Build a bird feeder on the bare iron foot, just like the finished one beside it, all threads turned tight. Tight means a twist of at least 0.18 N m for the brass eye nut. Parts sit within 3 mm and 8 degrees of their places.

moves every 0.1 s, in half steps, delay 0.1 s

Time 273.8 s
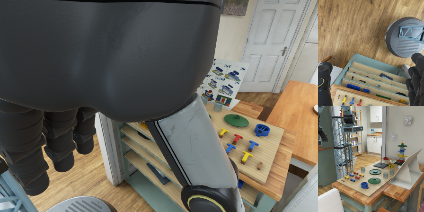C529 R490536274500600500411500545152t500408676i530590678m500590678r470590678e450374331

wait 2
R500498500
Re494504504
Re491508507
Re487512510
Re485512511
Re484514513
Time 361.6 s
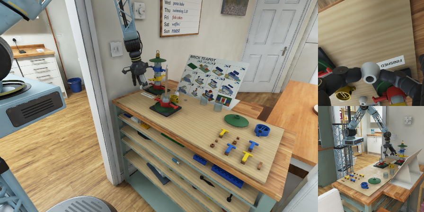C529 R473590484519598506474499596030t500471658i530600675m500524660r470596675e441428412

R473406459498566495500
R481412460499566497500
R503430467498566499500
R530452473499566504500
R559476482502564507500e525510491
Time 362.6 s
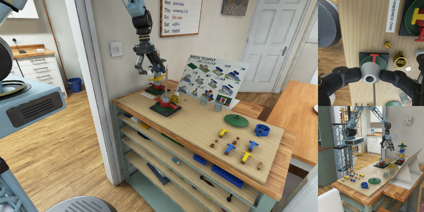C529 R487567472509599489575500566030t500471658i530599675m500524660r470596676e437421405

R592506491509560504500
R588512496509558504500
R578528503506548502500e549542513
R569546510503538499500e548552525
R557566525496522499500e546566546
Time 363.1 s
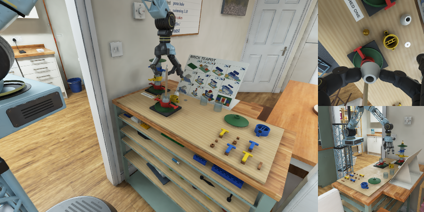C529 R512571471500600494599501517030t500471658i530599675m500524660r470596675e452433407

R548582536493512497500e543578560
R542590540490506498500
R537590536491504496500
R529578529493502497500
R519562523494502498500
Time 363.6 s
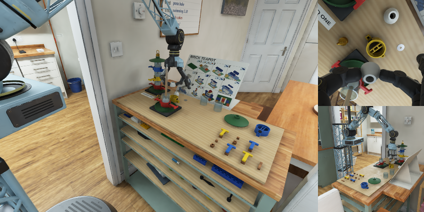C529 R523590478500599488600501506030t500471658i530599675m500524660r470596675e460450420

R510540513
R504522506499500497500
R502508501
R499502502
hold
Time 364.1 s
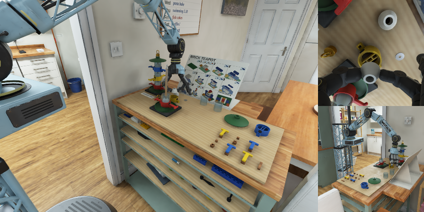C529 R526600481501599484600500505030t500471658i530599675m500524660r470596675e463460426

hold
hold
R500506500
R499514497
R497522497
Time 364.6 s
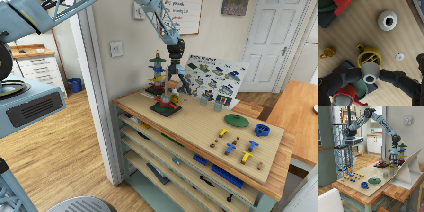C529 R526601481501599485600500505030t500471658i530599675m500524660r470596675e463460426

R497528497
R496528499
R498524499
R500516500
R500508500
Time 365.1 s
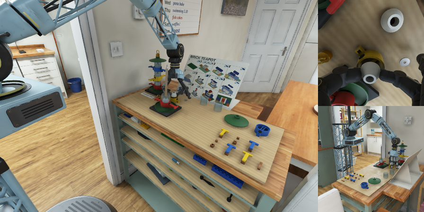C529 R525607481501599485600500505030t500471658i530599675m500524660r470596675e464463428

R500502500
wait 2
Rt500503499m500496499
R500500500t500501500m500499500
Rt500499500m500501500
hold
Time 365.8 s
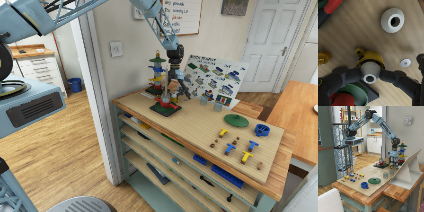C529 R525608481501599485600500505031t500471658i530599675m500525660r470596675e464464428

Rt500498500
Rt500497500i500509495m500504500r500510495
Rt500494500i500515491m500507500r500519489
Rt500494500i500516490m500508500r500520488
Ri500513490r500517488
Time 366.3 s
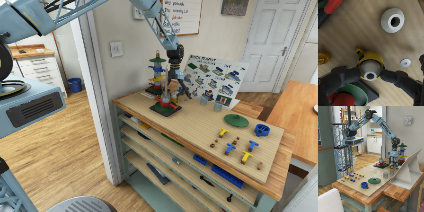C529 R525608481501599485600500505040t500467658i530609669m500530660r470609669e464464428

Ri500511491r500511492
R500498500i500509493r500507494
R500496500i500506495
R500488500r500501499
R500480500r500503497
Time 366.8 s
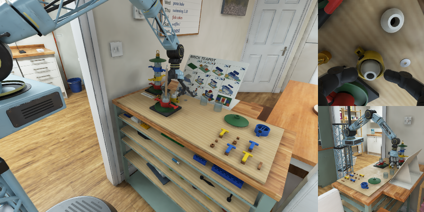C529 R525608481501599485600500505047t500464658i530623658m500534660r470621660e464464428

R503472499500502500500i500501499r500503497
R508466497500508500500r500505496
R519466495500518500500
R531468493500532500500r500505496e511502487
R545476490500544500500r500504497
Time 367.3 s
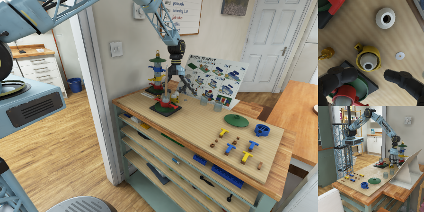C529 R527601481500599485600500499047t500464658i530625657m500534660r470622660e463460426

R557486486499556502500r500502498
R560492485499558502500
R555496487500554500500
R541494488501542498500r500502498
R527496491500528500500
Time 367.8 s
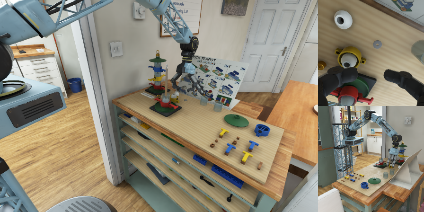C529 R541597477492599486587500451047t500464658i530625657m500534660r470623659e470468425

R517498496500516500500
hold
hold
hold
hold
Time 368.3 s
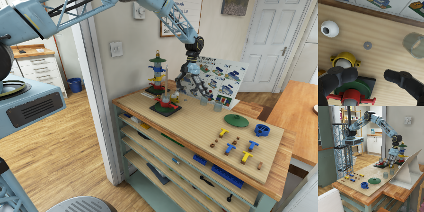C529 R544596477491599487582500442047t500464658i530625657m500534660r470623659e471470425

hold
Rt500494507m500507506
Rt500478517m500524516
Rt500460519m500543518
Rt500453511m500546510
Rt500469504
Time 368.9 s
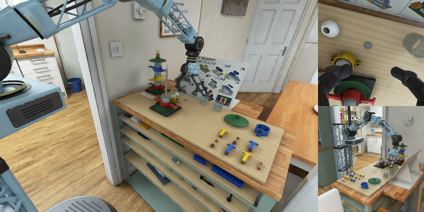C529 R544596477491599487582500443092t500444674i530625657m500559676r470623659e471470425

Rt500484499m500514499
Rt500492498
Rm500501500
R501500498500502500500t500498499m500498500r500502498
R507498498500508500500t500504499m500495500
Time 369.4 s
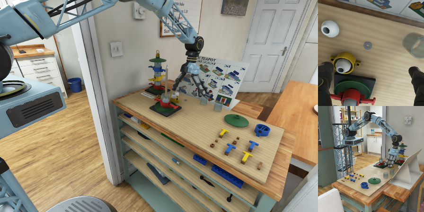C529 R544596477491599487582500443152t500408676i530625657m500590678r470623659e471470425

R515498495500516500500t500508500m500492500
R529496492500528500500t500510499m500490499
R543494489500540500500t500510499m500490499
R555494487500552500500t500509500m500490500
R562494486500562500500t500507500m500490500
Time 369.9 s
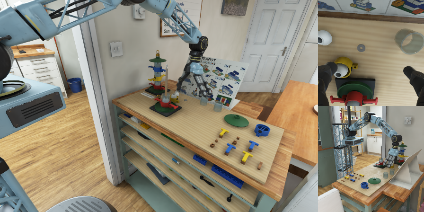C529 R551595475488599489566500425132t500421676i530625657m500576678r470622659e474476424

R565492483501564498500t500506500m500489500
R565492483503564499500t500506500m500489500
R565492483503564499500t500507499m500489500
R562494484500564500500t500508499m500489500
R558494484500558500500t500508500m500489500
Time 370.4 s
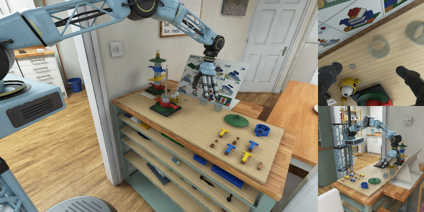C529 R567593471485599498514500401106t500431676i530625657m500560678r470622659e482490420

R548494489500548500500t500508500m500489500
R536494491501534498500t500509500m500489500
R521498495501522498500t500509500m500495500
R510498497500510500500t500510500m500495500
Rt500509500
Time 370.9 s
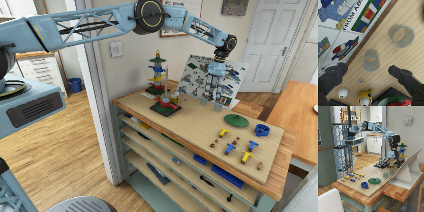C529 R577592469485599503481500402082t500441676i530625657m500546678r470622659e486498417

Rt500509500m500498500
Rt500504500
Rt500505500
R499502502t500502500m500496500r500502498
R495508502t500508499i500495504m500487498r500499500
